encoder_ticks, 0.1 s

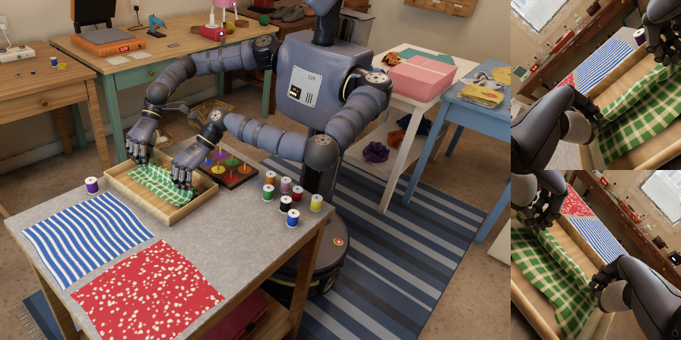R joints 62 52 -64 98 60 -52 19, 625 -214 836, 14 7 -99, 89 44 15, 0, tips 16 47 121, 22 59 125, 4 57 124, -13 54 122, -27 57 109. L joints 79 11 -88 90 34 -81 81, 607 -46 836, 15 0 -99, -99 1 -15, 0, tips 16 -43 122, 21 -56 125, 4 -55 125, -13 -51 122, -28 -53 110. Torso joints 573. Base. Camera 1101 669 1525, -61 -53 -59, -69 72 7
2756,2640,1325,3161,2735,1458,2262,0,16,47,121,22,59,125,4,57,124,-13,54,122,-27,57,109,2944,2177,1050,3070,2432,1124,2973,0,16,-43,122,21,-56,125,4,-55,125,-13,-51,122,-28,-53,110,573,0,0,2048

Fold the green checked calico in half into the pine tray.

2739,2651,1323,3176,2722,1470,2271,0,18,60,115,20,48,121,4,55,123,-13,55,122,-27,57,109,2932,2177,1044,3082,2418,1119,2986,0,18,-58,115,20,-45,121,4,-50,122,-13,-51,122,-28,-53,110,573,0,0,2048
